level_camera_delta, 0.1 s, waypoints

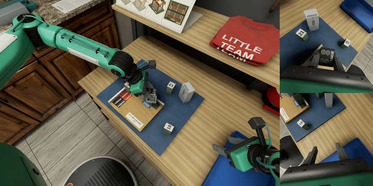R 271 516 99, -17 89 42, 93 0 37, 58. L 29 528 319, 55 83 -13, -16 -5 -99, 37. Base. Camera 691, -4 85 53, 100 5 0

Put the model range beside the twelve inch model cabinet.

R500500500 L460498512499475502489 B500500500
